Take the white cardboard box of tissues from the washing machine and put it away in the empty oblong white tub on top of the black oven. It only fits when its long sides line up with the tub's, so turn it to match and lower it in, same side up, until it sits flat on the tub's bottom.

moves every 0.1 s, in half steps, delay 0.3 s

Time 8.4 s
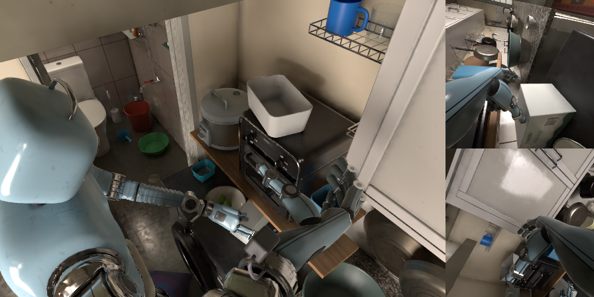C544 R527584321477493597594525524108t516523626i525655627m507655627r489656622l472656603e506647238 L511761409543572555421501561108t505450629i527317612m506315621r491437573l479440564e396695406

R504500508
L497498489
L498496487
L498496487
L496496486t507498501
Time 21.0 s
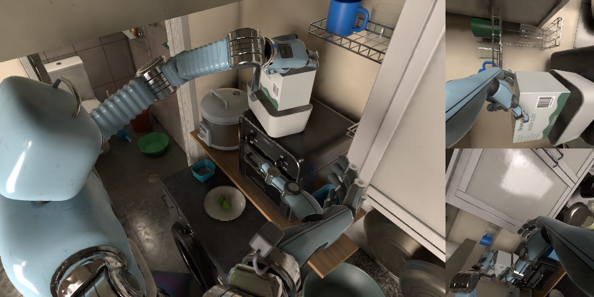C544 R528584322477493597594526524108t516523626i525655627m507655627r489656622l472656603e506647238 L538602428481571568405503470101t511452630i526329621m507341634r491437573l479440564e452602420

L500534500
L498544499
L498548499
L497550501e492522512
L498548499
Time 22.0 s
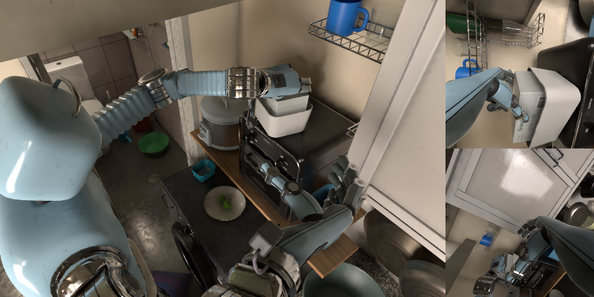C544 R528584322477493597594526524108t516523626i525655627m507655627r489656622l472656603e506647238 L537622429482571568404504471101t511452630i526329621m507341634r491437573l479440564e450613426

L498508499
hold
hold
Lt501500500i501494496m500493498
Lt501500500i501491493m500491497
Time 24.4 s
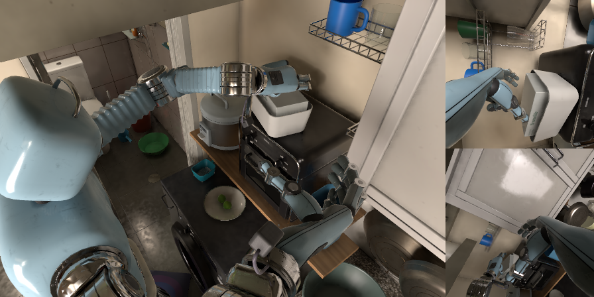C544 R528584322477493597594526524108t516523626i525655627m507655627r489656622l472656603e506647238 L533616423482571568404504471108t511452630i526323617m507329629r491437573l479440564e450611425

L451492443m500502499e491444489
L458492447e491446487
L462494453m500502499e490448484
L466496460e490452484
L474496469e491462487
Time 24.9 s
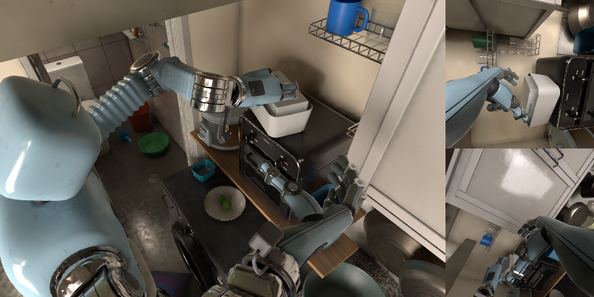C544 R527584322476493597594526524108t516523626i525655627m507655627r489656622l472656603e506647238 L520613407483570569404505471108t511452630i527322616m507329626r491437573l479440564e449600423

L484498485e496478492
L495500496
hold
hold
hold
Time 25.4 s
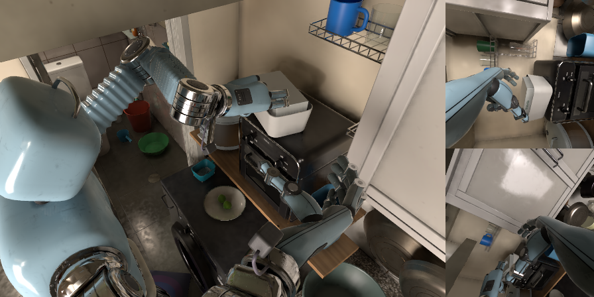C544 R527584321477493597594526524108t516523626i525655627m507655627r489656622l472656603e506647238 L513612398482571569404504471108t511452630i527322616m507330625r491437573l479440564e446589420

L498498499
hold
hold
hold
hold
hold
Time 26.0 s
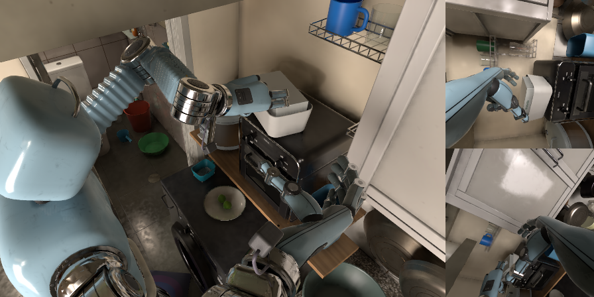C544 R527584322477493597594526524108t516523626i525655627m507655627r489656622l472656603e506647238 L513612398482571568404504471108t511452630i527322616m507330625r491437573l479440564e447589420

hold
hold
hold
hold
hold
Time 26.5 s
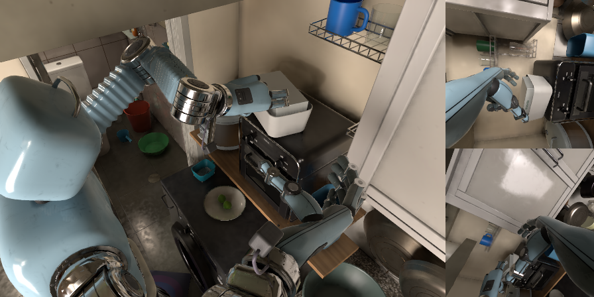C544 R528584322477493597594526524108t516523626i525655627m507655627r489656622l472656603e506647238 L513612398482571568404504471108t511452630i527322616m507330625r491437573l479440564e447589420

done
